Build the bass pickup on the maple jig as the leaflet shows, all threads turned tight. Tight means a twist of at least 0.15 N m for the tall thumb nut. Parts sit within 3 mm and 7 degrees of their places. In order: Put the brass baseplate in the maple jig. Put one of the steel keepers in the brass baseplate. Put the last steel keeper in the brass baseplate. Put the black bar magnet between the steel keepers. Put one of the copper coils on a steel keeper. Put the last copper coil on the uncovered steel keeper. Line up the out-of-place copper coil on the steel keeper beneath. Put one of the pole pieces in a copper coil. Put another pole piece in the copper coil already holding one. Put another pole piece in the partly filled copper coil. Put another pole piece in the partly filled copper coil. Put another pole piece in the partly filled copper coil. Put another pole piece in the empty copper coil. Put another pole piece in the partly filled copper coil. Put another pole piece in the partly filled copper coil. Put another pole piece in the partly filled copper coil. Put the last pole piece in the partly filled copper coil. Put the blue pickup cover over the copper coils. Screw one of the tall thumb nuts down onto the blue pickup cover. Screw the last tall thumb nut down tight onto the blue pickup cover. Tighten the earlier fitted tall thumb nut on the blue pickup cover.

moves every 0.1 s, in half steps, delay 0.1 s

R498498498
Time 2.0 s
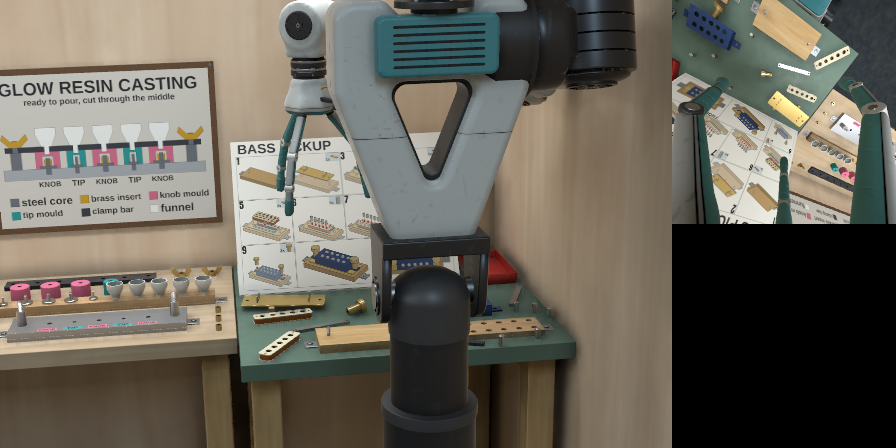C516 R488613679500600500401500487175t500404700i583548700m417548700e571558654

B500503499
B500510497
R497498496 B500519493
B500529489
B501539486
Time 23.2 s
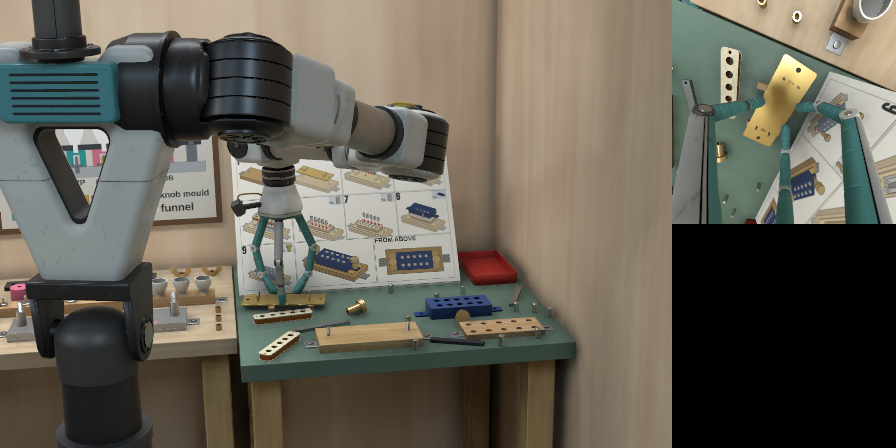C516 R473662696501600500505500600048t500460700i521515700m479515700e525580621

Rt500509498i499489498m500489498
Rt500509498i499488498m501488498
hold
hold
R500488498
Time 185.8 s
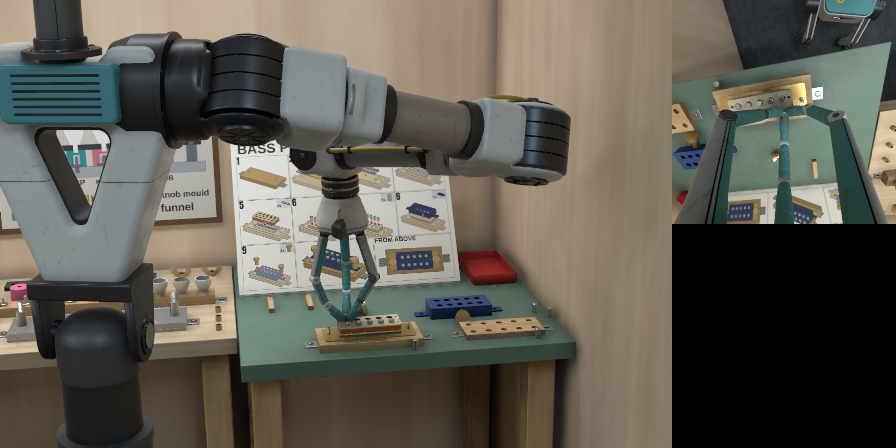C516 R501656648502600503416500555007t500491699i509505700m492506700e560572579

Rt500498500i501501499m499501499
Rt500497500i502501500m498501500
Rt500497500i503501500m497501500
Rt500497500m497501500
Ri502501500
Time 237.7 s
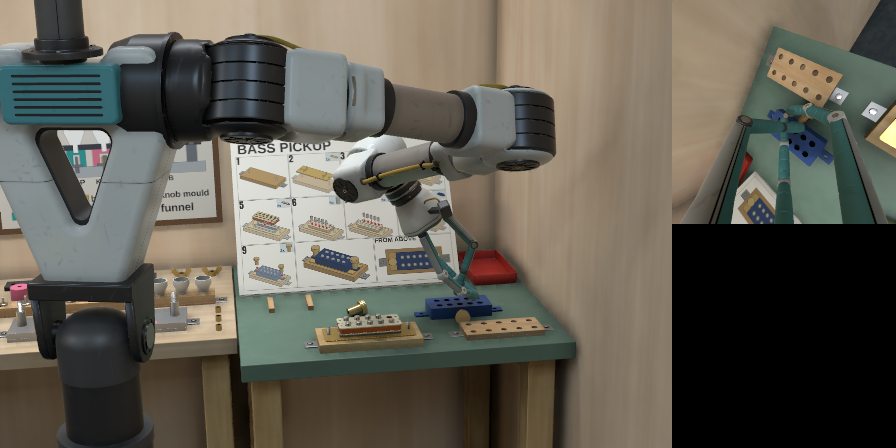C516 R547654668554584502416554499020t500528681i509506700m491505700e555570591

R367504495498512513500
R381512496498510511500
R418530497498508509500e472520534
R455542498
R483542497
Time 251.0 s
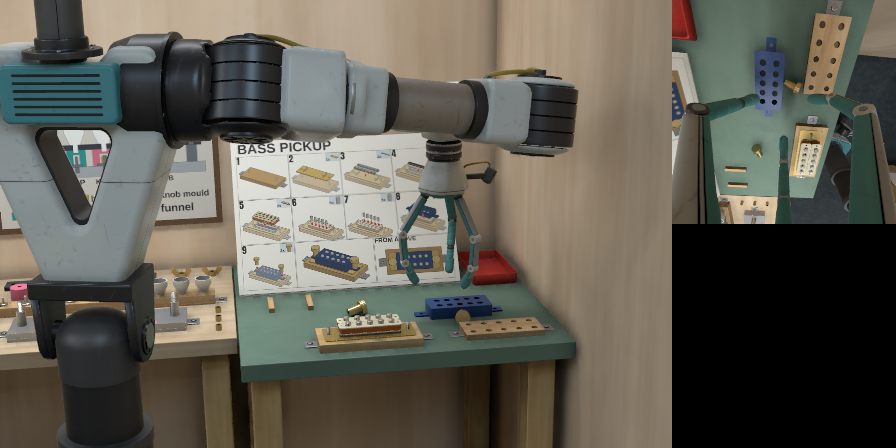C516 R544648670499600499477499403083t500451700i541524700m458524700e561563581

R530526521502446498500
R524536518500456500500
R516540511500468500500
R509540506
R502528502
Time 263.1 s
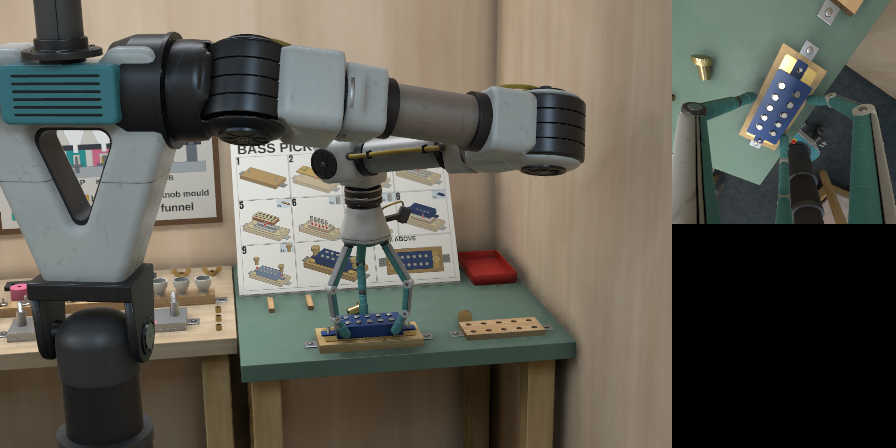C516 R509659643502600501511501401083t500446700i539523700m461522699e563567572

R498482498500500498500
R497466496
R497454496
R499456496
R499470496
hold
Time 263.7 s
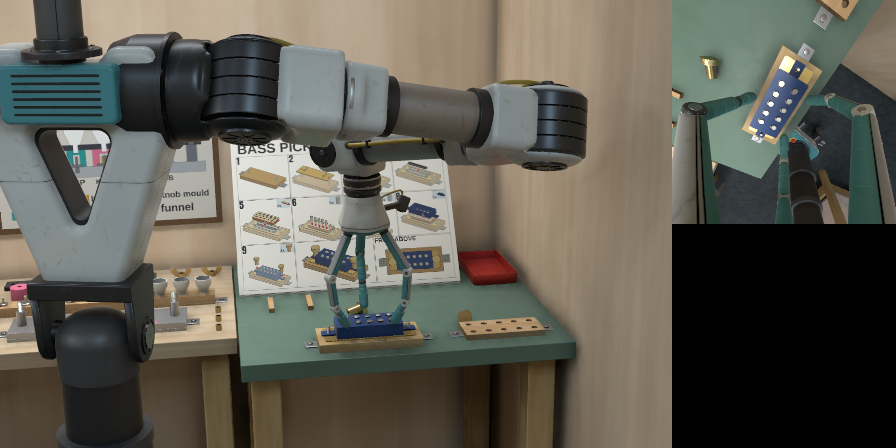C516 R510653643503600501511501401083t500446700i538523700m461522699e564565571

hold
hold
hold
Rt500513500i491494500m508495501
Rt500511500
Rt500514499i491494500m508495500
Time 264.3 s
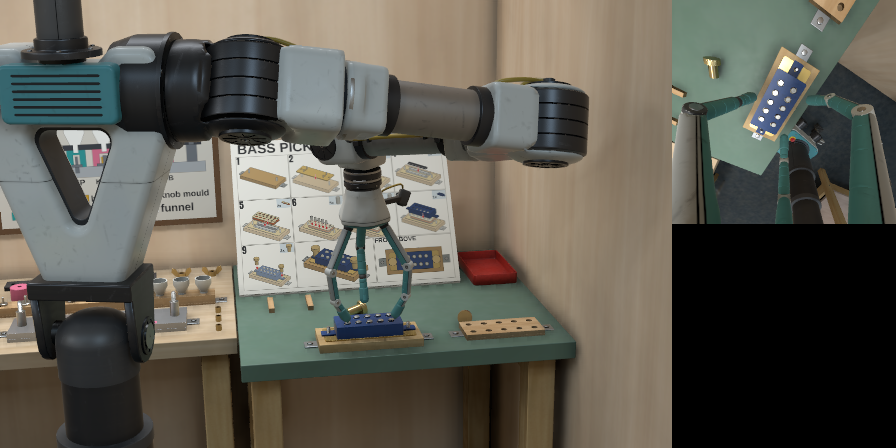C516 R510652643503600501511501401071t500454700i534520700m466520700e564565571

Rt500514498i491495500m509495500
Rt500514498i491495500m509495500
Rt500514498m507496500
Rt500514497
Rt500514497
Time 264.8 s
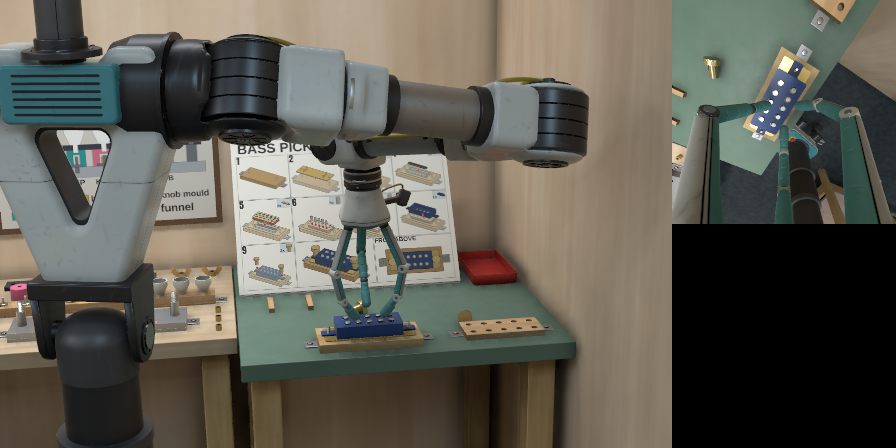C516 R510652643503600501511501401035t500478697i521512700m478513700e564565571

Rt500513496
Rt500512497
Rt500511497
Rt500510498
Rt500509497
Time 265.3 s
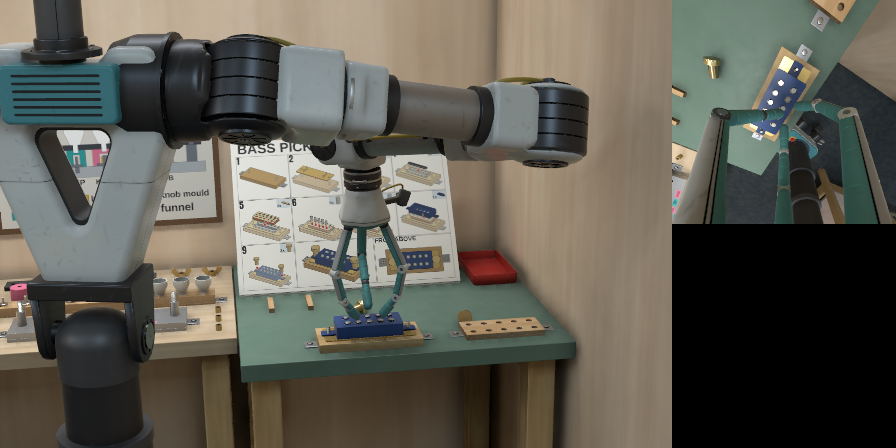C516 R510652643503600501511501401022t500497692i521512700m478513700e564565571

Rt500509497
R497488505498506502500t500504499
R499474516497514507500t500503500
R502468534494530511500t500503499
R506470554489546518500t500504499
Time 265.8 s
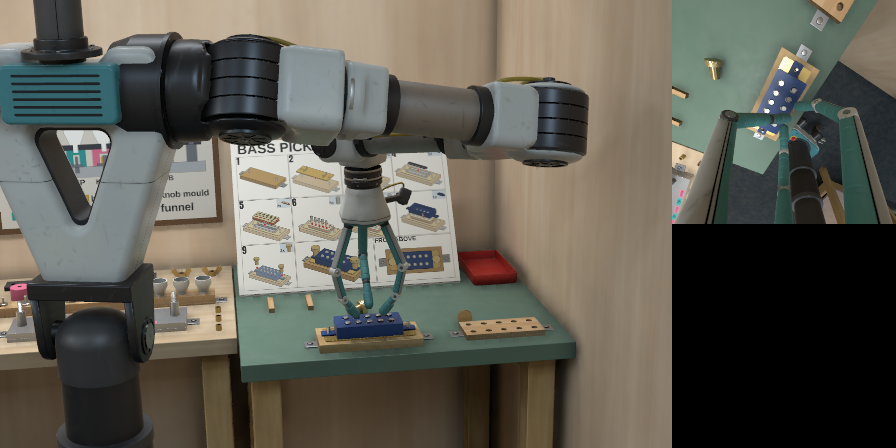C516 R510649645500600500504500400025t500507689i521512700m478513700e564564572

R509478571484560521500t500504499e488494543
R511486581480570524500t500503499
R510492588476574525500t500504499
R510496588472576524500t500504499
R510498588470574522500t500504499
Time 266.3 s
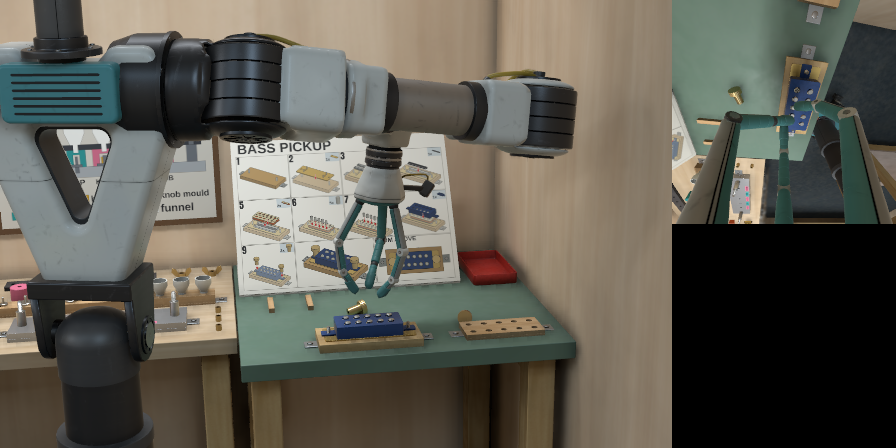C516 R511647660481598490461483410029t500514687i521512700m478513700e560564584

R510500586467572520500t500504498
R507502582467568518500t500504498
R506508574466562515500t500504498
R502516567468556512500t500503499
R500528555469548510500t500503499e445518574
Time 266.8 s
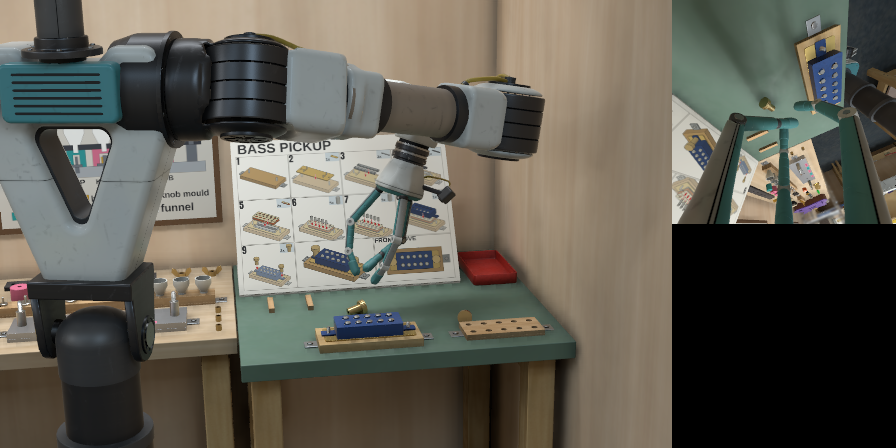C516 R512648675463591481431460440033t500519685i521512700m478513700e550568600

R495536540477536506500t500503499e452518560
R492540522487522505500t500504498
R491534508494512501500t500504498
Rt500503498
R496510499t500503499
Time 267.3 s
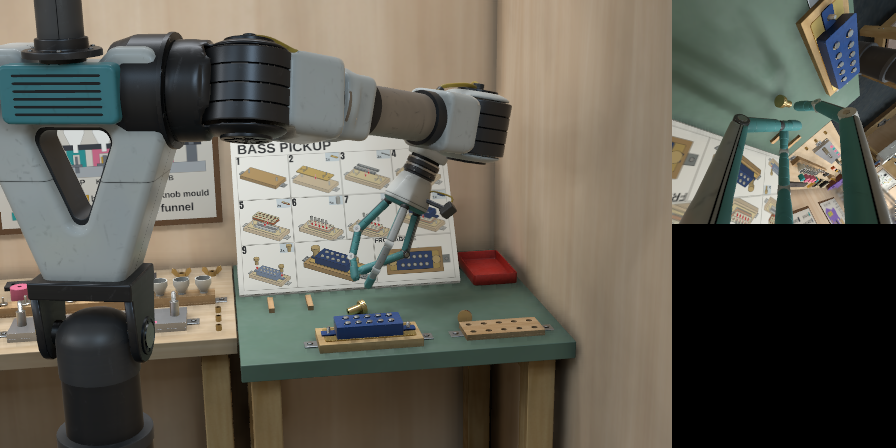C516 R511655681455586478423450461037t500525682i521512700m478513700e544572607

R498502498t500502499
hold
hold
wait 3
R501512494500504500500
R502528491500508500500
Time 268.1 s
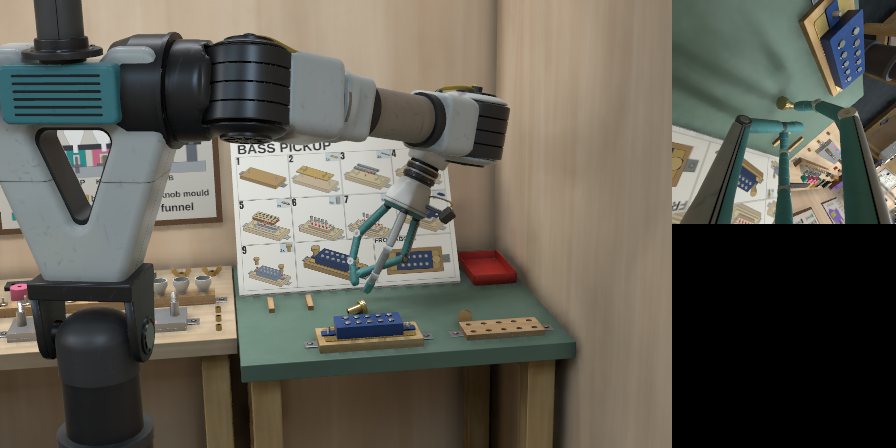C516 R511656681455587478423450461038t500527681i521512700m478513700e544572607

R504540489498510500500
R500540492500510500500
R494534491
R490526492
hold
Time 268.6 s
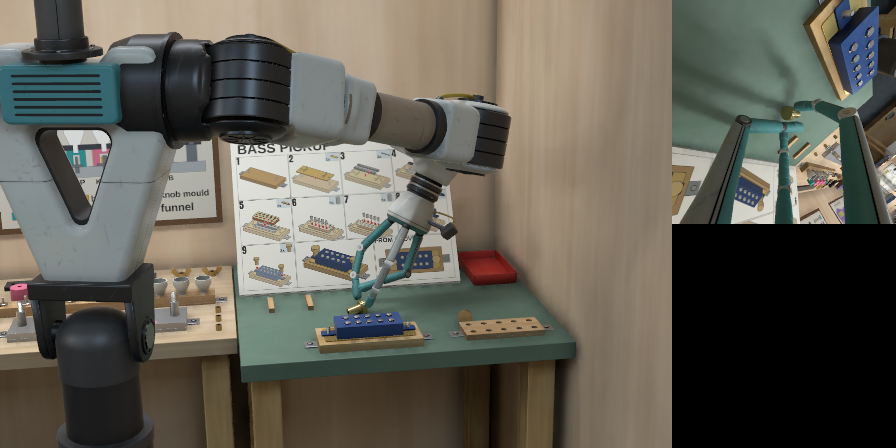C516 R511663680454586480421450466038t500527681i521512700m478513700e544575605

hold
hold
hold
R498498498i497498500m503498500
hold
Ri497498500
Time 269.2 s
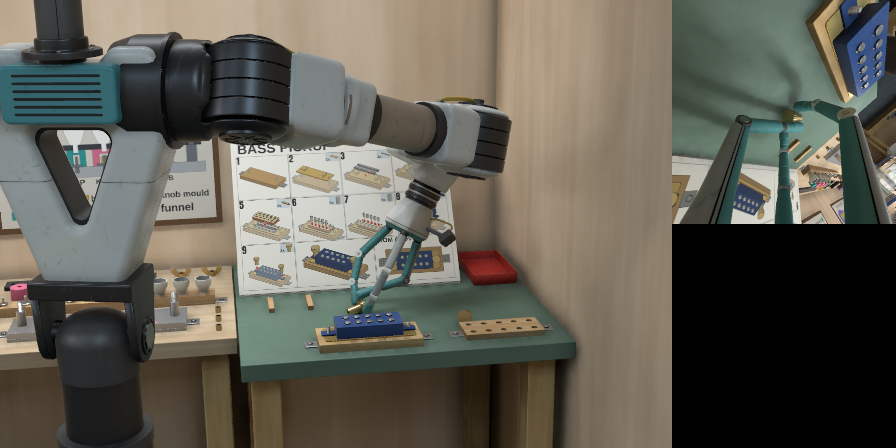C516 R510665680454586480421450466034t500527681i518510700m481511700e544576605

Ri497498500m503498500
Ri497499500m503498500
Rm503498500
Ri497499499m504498499
Ri496499499m505499499
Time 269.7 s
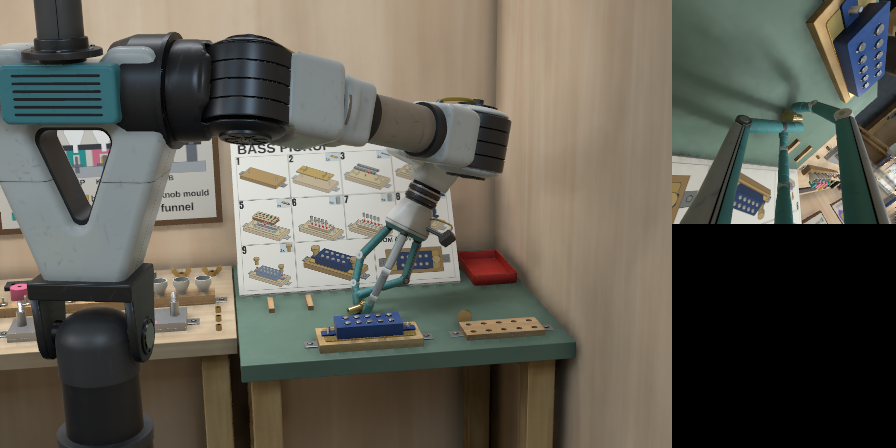C516 R510665680454586480421450466032t500527681i517509700m482509700e544576605

Ri495499499m506499499
Ri495500499m506500499
hold
Rm504500499
hold
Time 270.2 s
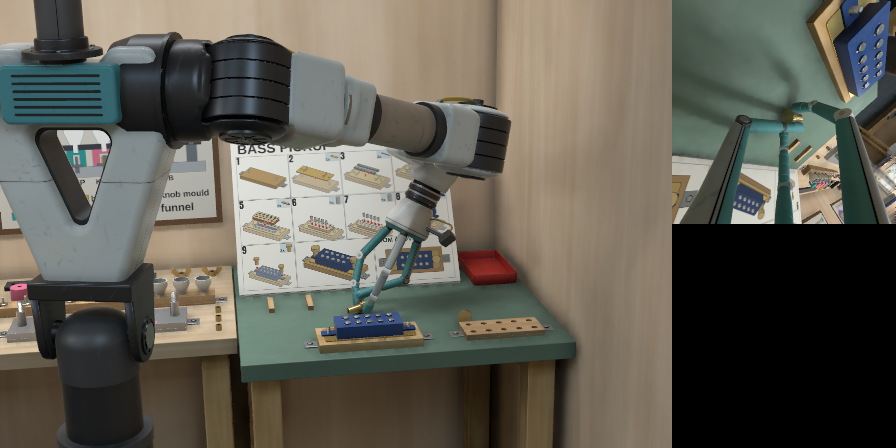C516 R510665680454586480421450466031t500527681i517509700m483510700e544576605

hold
R498482498
R500468498502500498500
R499452496507500484500
R498448490517500470500e541460460
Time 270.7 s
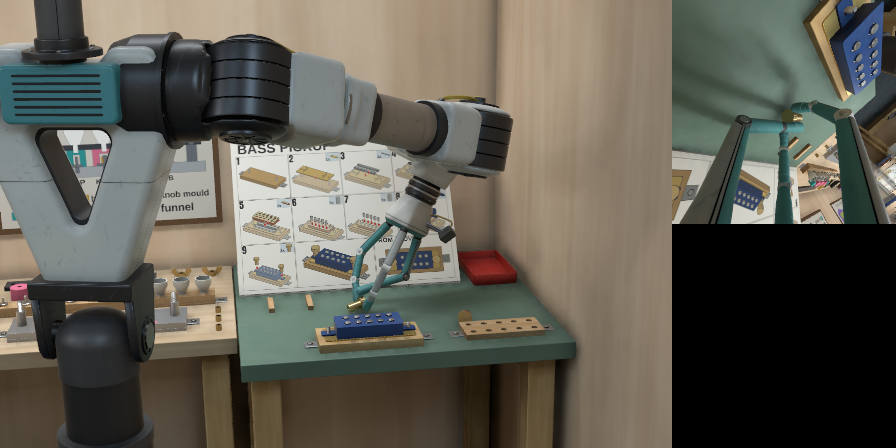C516 R511661680456588481420452465031t500527681i516509700m483510700e546574604

R493454483528498454500
R486466478536498442500
R481480473539498438500
R477486474541498435500
R474492472542498433500
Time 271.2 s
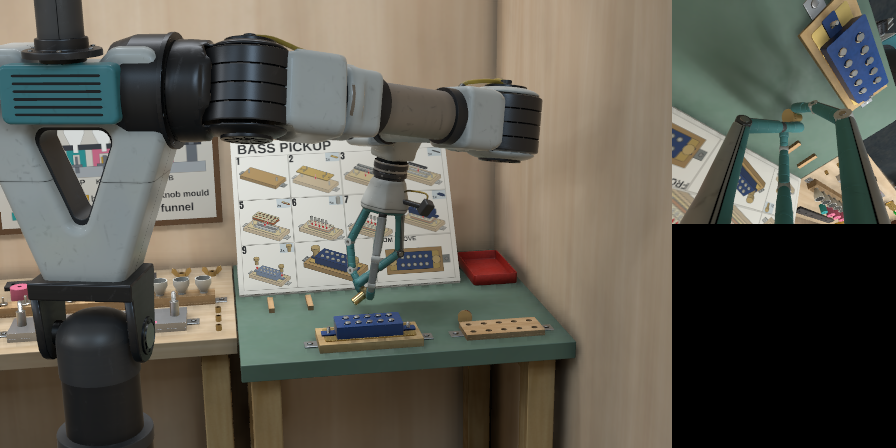C516 R512656678492600502409494458031t500527681i516509700m483510700e554568593

R473496475542498433500
R475498474540498433500
R476500478539498438500
R478502480538500440500
R480504481536500444500
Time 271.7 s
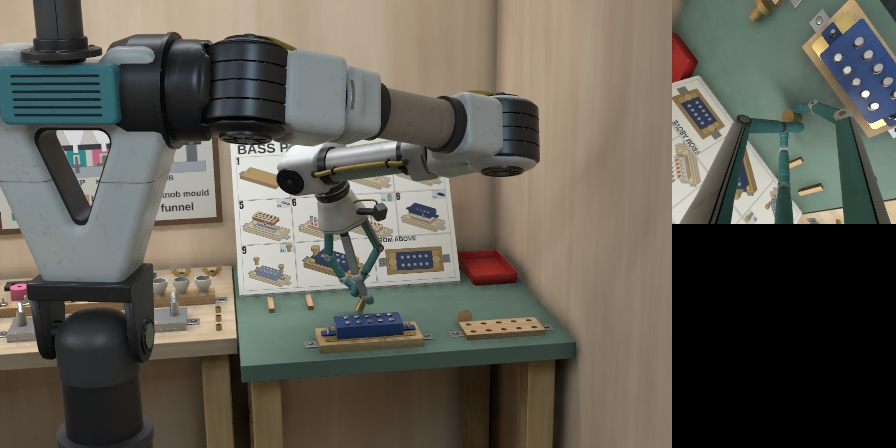C516 R511656674535589528419544462031t500527681i516509700m483510700e552574595

R483506483530500452500
R487508486524498463500
R492512491514498477500
R497514494508500486500
R500512498
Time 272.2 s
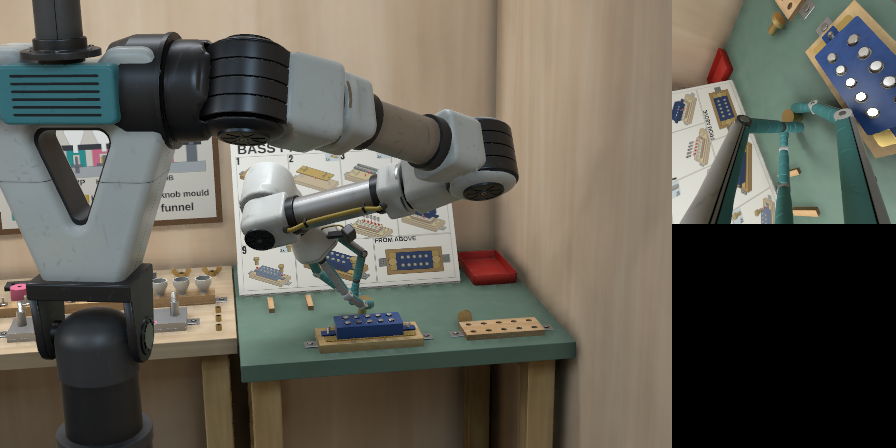C516 R510657673555573541432567470031t500527681i516509700m483510700e546582599

hold
hold
hold
hold
R498498498i502501500m498501500
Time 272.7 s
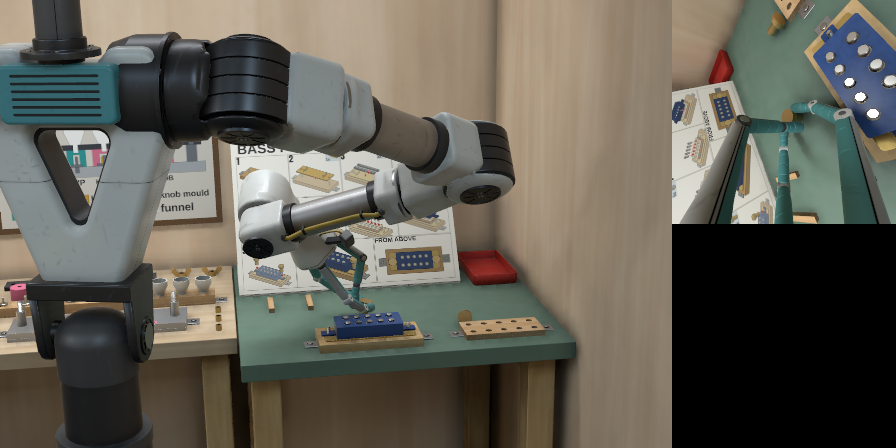C516 R510658673556572541433568471031t500527681i516509700m482510700e545583600

Ri502501499
R498498498m498502499
Ri502502500m498502500
Ri503502501m498502500
Ri503502501m497502500
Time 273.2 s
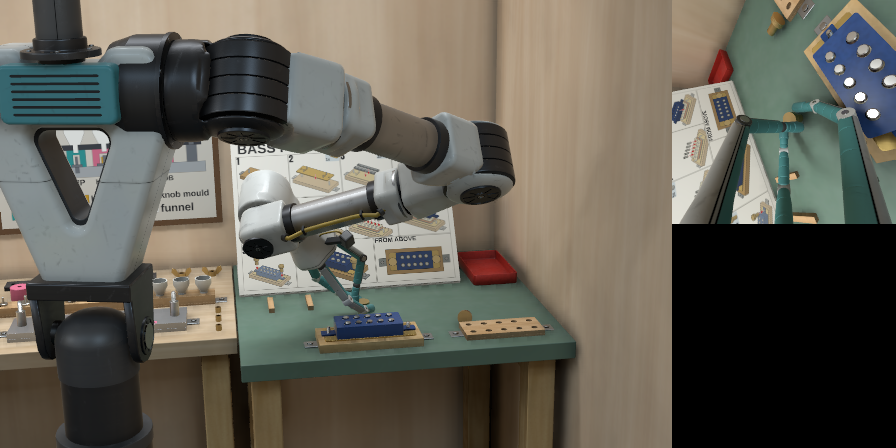C516 R510658673556572541433568471036t500527681i519511699m479512700e545583600

Ri503502500
Rm498501500
Ri502502500m498501500
Ri503502500m498501500
hold
hold
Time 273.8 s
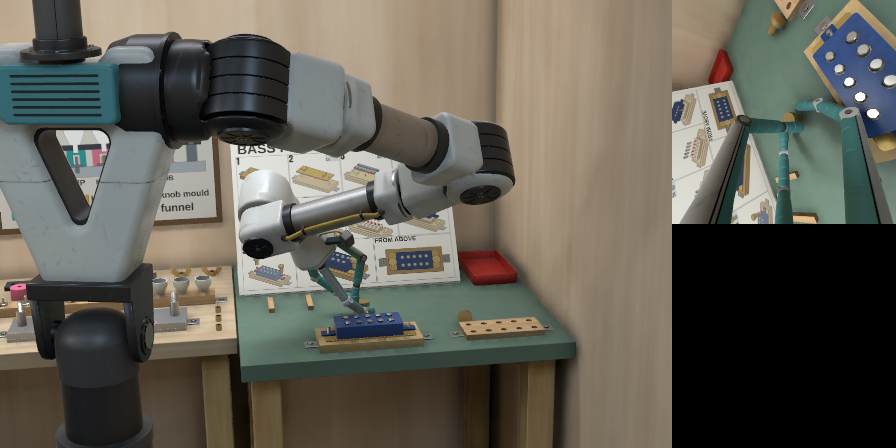C516 R510658673556572541433568471042t500527681i524514700m476514700e545583600

hold
R498480498
R498466498
R498456498e512476498
R498458498
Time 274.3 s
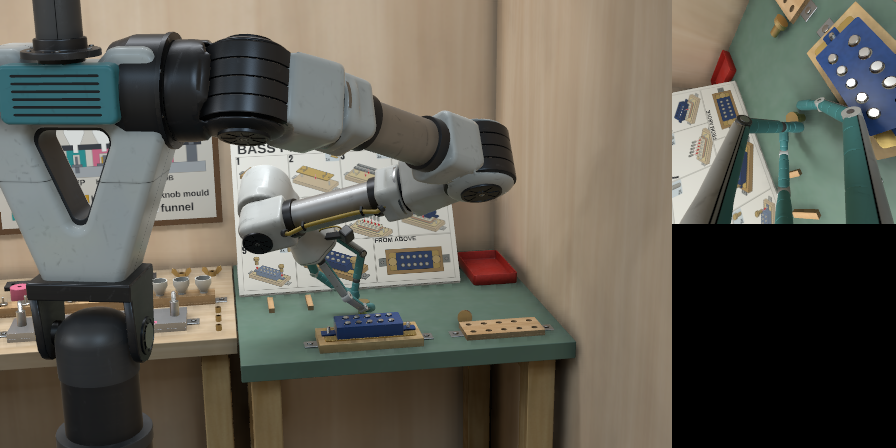C516 R510655673556572541433568471043t500527681i525515700m475514700e546581600

R498470498
R498482498
hold
hold
hold
R498498498494494501500t500459518i494496500m506497500
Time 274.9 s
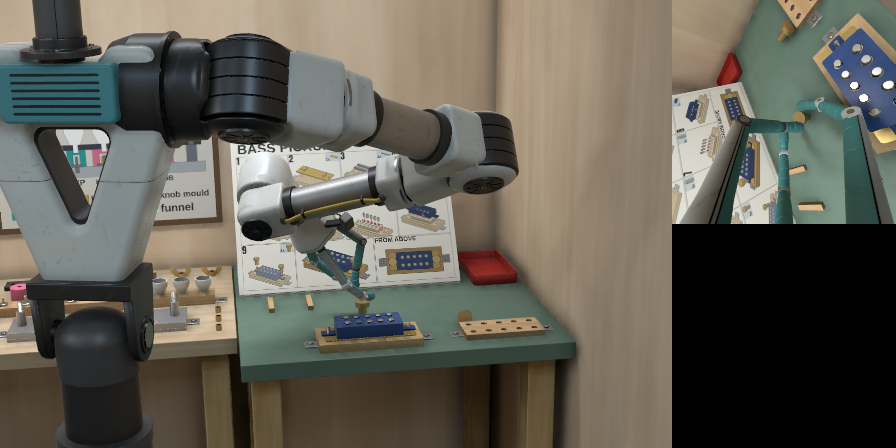C516 R510651673556572541433568471043t500527681i525515700m475514700e546579600

R498498498488488500500t500449519i496497500m504498500
R500496500480482500500t500460513i497498500
R500496500473474499500t500485502
R500496500464464501500
R500496500454452503500
